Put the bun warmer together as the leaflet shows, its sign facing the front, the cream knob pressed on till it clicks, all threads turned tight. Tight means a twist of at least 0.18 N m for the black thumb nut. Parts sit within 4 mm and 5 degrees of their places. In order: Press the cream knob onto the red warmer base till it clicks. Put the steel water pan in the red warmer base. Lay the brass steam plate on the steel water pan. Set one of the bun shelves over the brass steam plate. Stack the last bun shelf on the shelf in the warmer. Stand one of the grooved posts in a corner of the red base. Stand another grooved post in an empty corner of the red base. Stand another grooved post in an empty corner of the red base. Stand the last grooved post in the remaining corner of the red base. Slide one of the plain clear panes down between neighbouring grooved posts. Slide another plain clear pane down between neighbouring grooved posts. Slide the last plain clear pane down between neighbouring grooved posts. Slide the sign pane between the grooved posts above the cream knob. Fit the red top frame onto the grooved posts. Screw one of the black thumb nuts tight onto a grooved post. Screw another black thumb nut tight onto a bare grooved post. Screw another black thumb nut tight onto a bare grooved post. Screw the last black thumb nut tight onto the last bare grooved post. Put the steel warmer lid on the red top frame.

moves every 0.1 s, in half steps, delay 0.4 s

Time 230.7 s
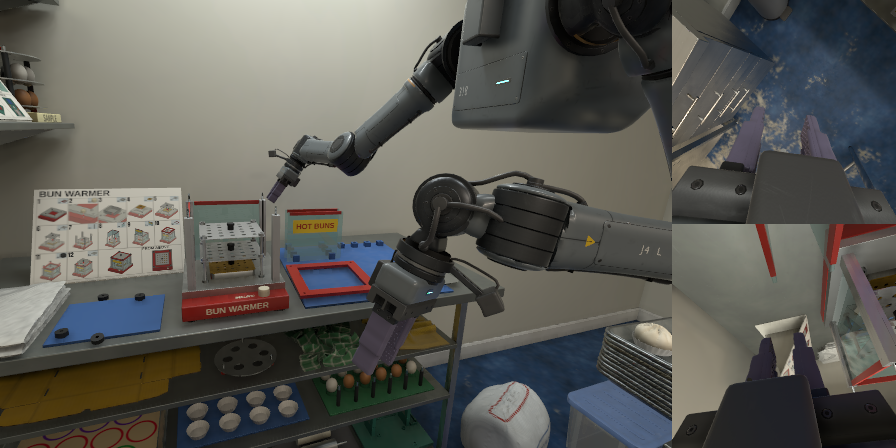C514 R442563575447583482532500405022e510515503 L514571353466594496559525577042e621532354

B474493500
hold
hold
hold
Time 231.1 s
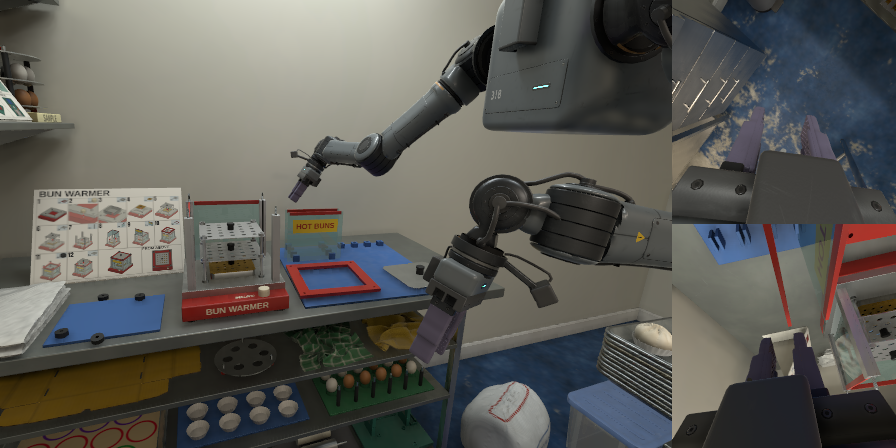C514 R462563583447583482532500405022e529515511 L535572361466594496559525577042e640532362

hold
hold
hold
R504504498
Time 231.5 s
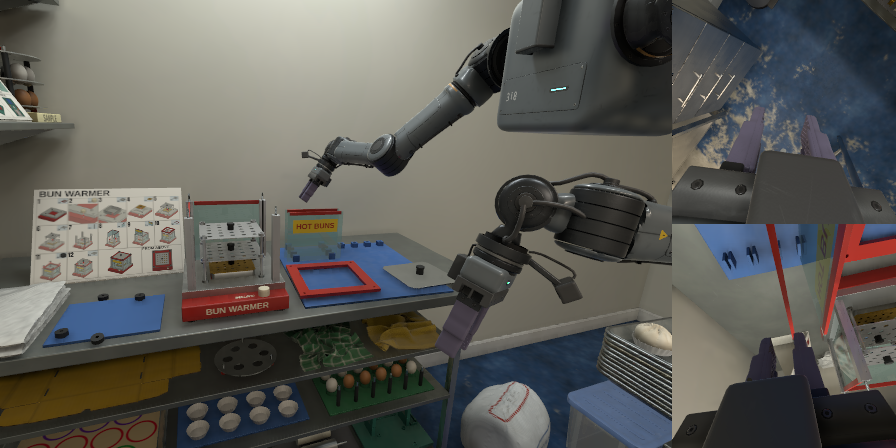C514 R468563585447583482532500405022e535515513 L541572364466594496559525577042e647532364

R523522498505500502500
R543542498508500503500
R536558496507500501500
R516560501
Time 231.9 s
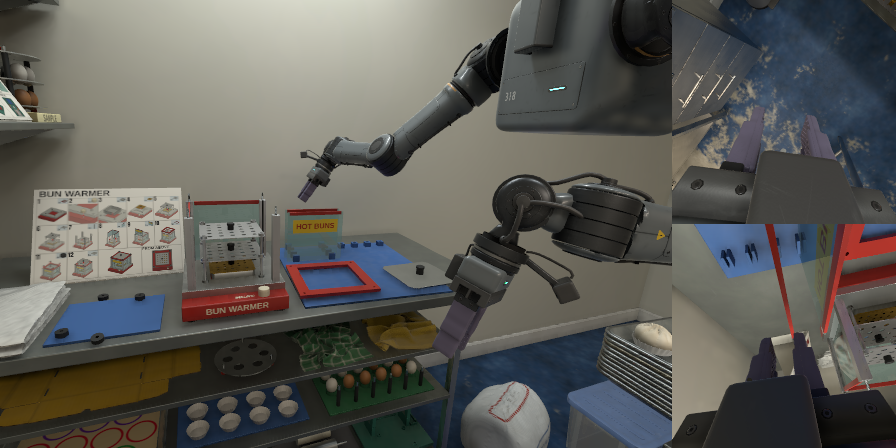C514 R468563585447583482532500405022e535515513 L541572364466594496559525577042e646532364

R504554503501500502500
R502546504501500502478
R500528500
R500510500
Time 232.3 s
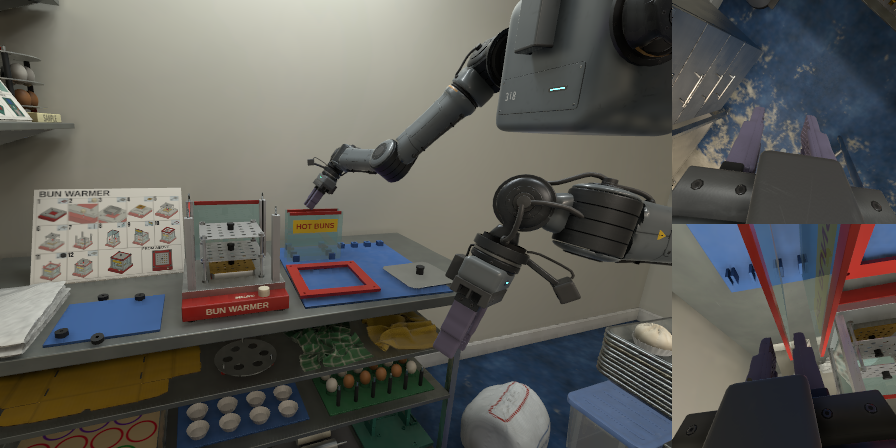C514 R475571584446583486532505405022e538519509 L541572363466594496559525577042e646532364

hold
hold
hold
hold
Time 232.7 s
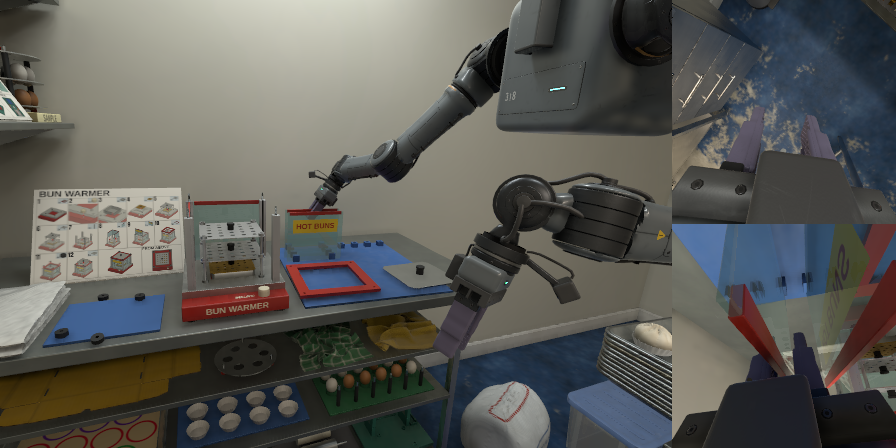C514 R475581585445582486532505405022e538519510 L541572364466594496559525577042e646532364

hold
hold
R498468501
R493434503501504502500
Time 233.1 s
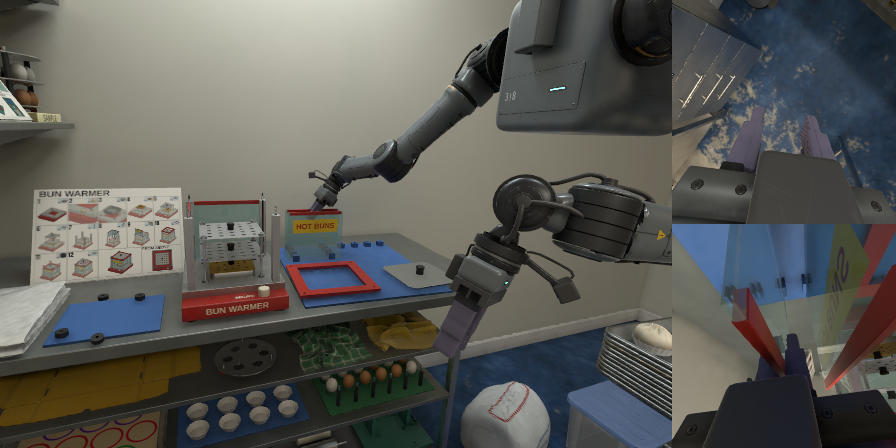C514 R475581585445582486532505405008e538519510 L541572364466594496559525577042e646532364

R465414510503518507500
R435408517507534514500
R415410516507546519500
R406416517507554523500
R407420515506560528500e449452438
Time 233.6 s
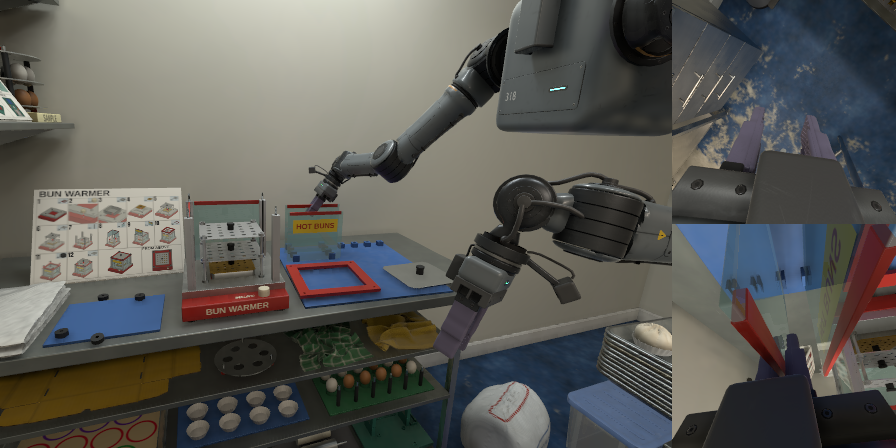C514 R475575585445582486531505405008e537518509 L541572363466594496559525577042e646532364

R411422508504562531500e451446432
R422428499495564527500
R432434492486564522500
R440438484483564521500
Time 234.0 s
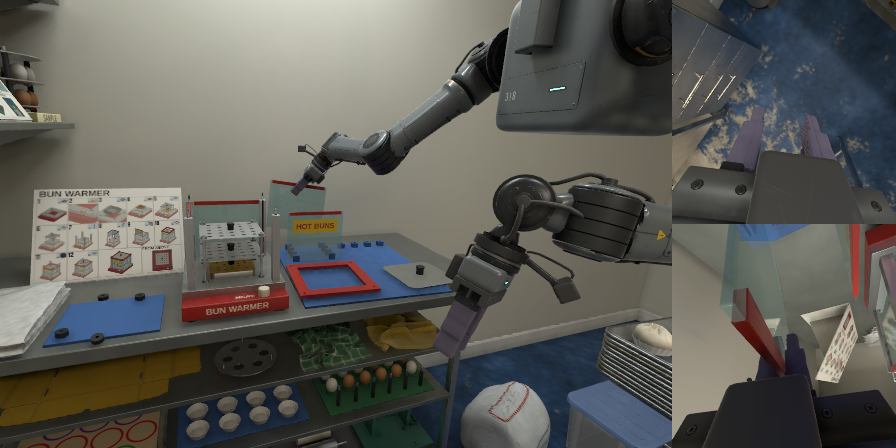C514 R458555589434574511497512401008e528511500 L541572364466594496559525577042e646532364

R447440472482564522500
R456436452480562518500
R463430435477556513500
R474426421478546506500
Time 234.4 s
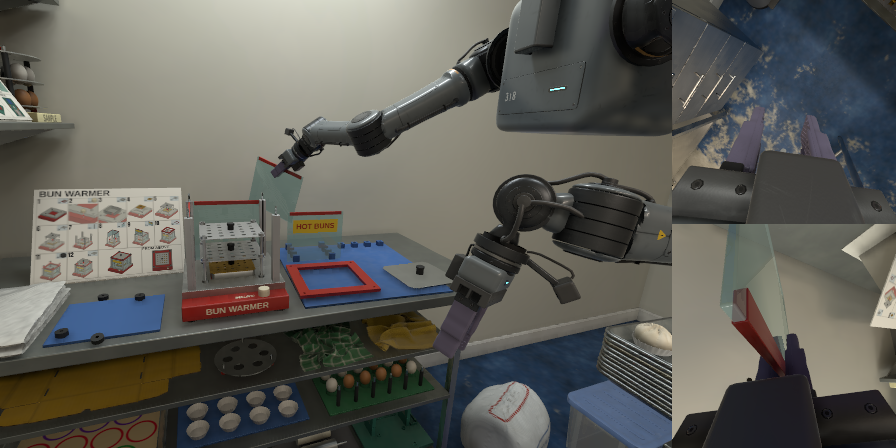C514 R441539589433562542449503414008e518498487 L541572363466594496559525577042e646532364

R488426413479534499500
R506434404482520484500
R522444401482506471500
R536460397486500469500
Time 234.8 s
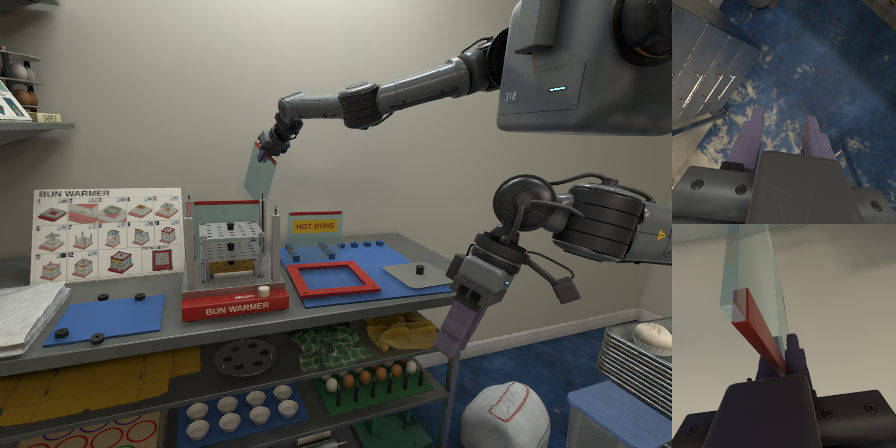C514 R431525579449562560417483447008e511482477 L541572363466594496559525577042e646532364

R540474397490498474500
R536486417492498479500
R526490446493500486500
R512496474497500493500
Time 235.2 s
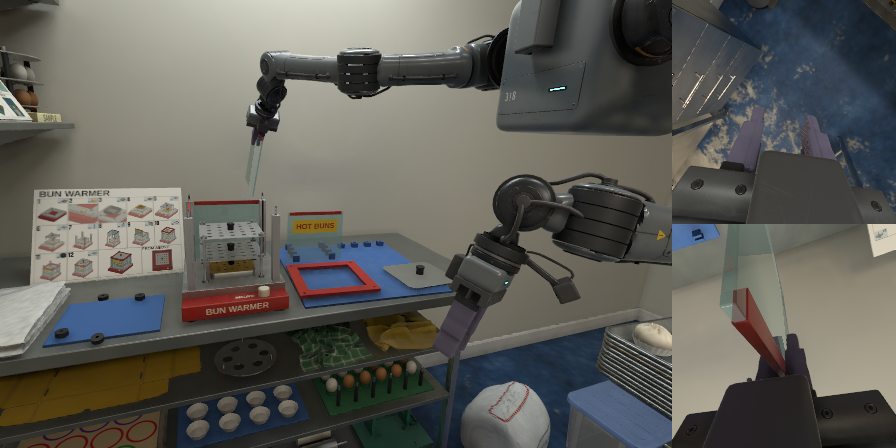C514 R432511559468575558407487465008e509465470 L541572363466594496559525577042e646532364

hold
hold
hold
hold
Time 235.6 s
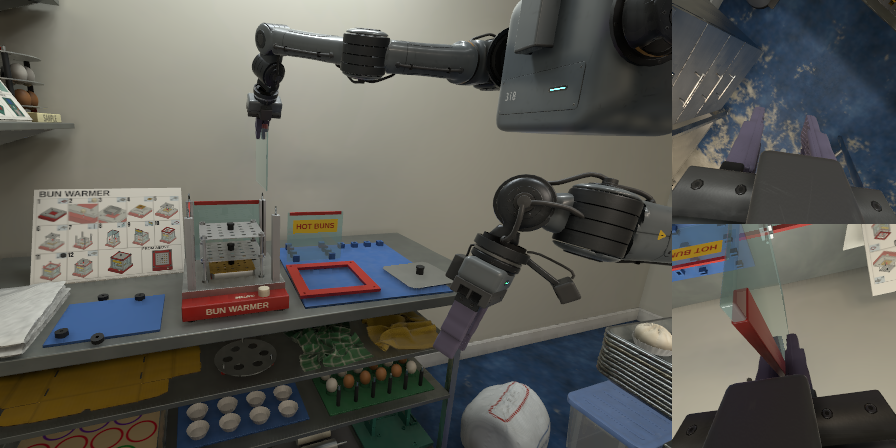C514 R440506541480582553406500465008e512459461 L541572363466594496559525577042e646532364

hold
hold
R500500500
hold
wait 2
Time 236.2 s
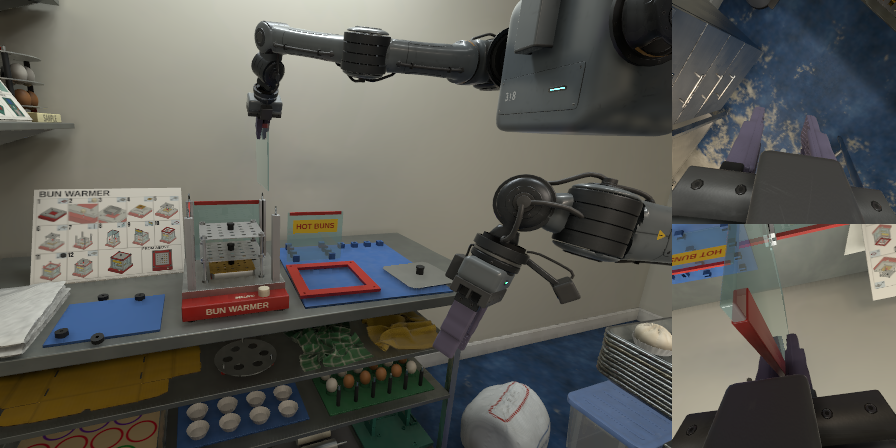C514 R440507540480583553406500465008e512459460 L541572364466594496559525577042e646532364

B499504500
B496516500
B492532500
B489542500
B488543500
B490535500
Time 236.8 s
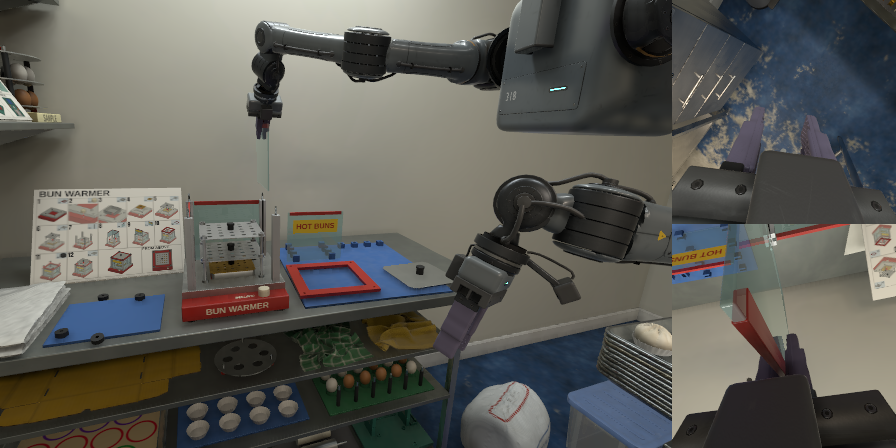C514 R440506540480582553406500465008e512459460 L541572363466594496559525577042e647532364

B495520500
hold
hold
hold
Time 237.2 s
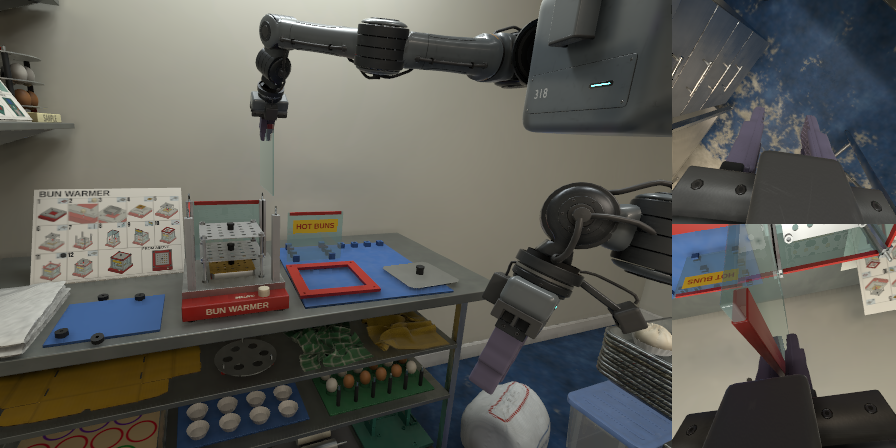C514 R447507522480583553407500465008e518459444 L548572345466594496559525577042e653532348

hold
hold
hold
R503512501
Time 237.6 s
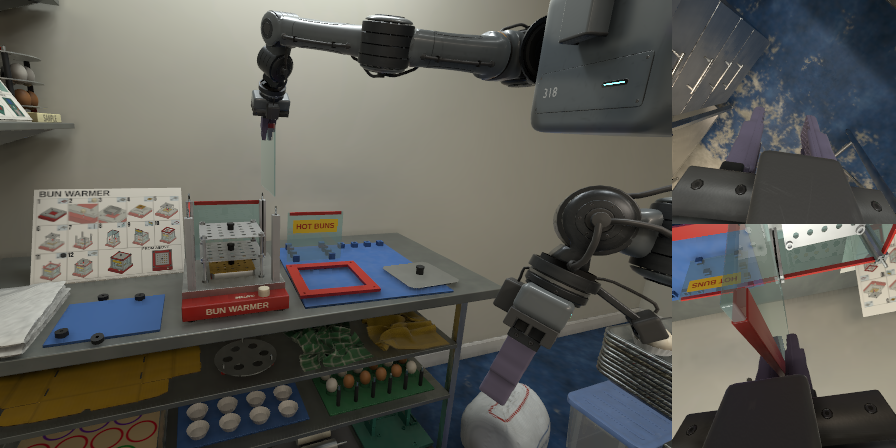C514 R448506520480583553406500465008e520459439 L549572343466594496559525577042e655532344

R507524501
R506518499
hold
hold
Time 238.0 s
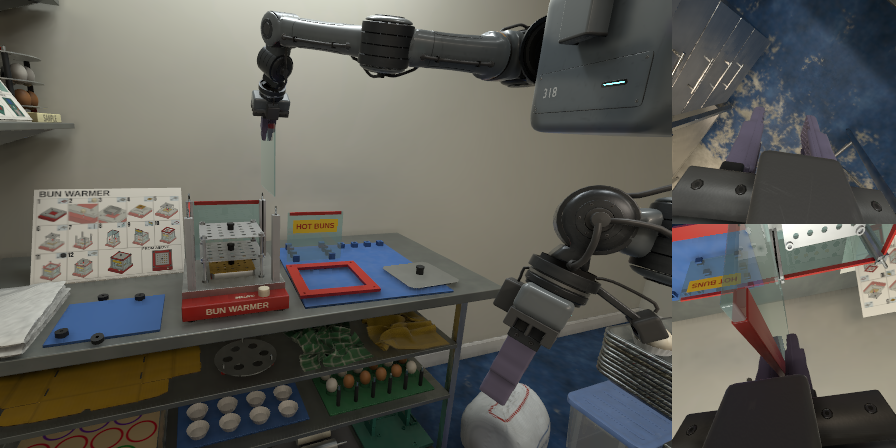C514 R448507520480583553406500465008e520459439 L549572343466594496559525577042e654532344

hold
R500500500
hold
R499506503497500499500
